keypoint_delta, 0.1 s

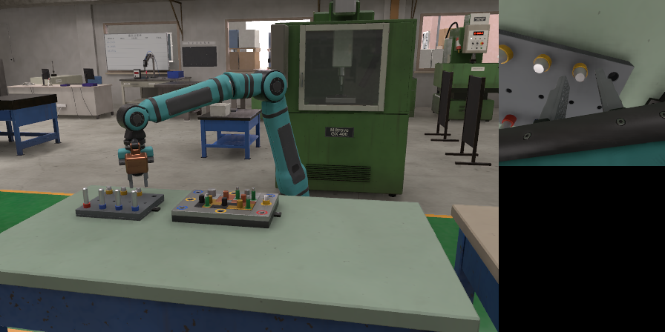R -377 416 1361, 1 100 0, 96 -1 27, 36. Camera 1331, 0 26 97, 100 1 0

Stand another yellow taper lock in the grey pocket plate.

R498525501498499500498499500
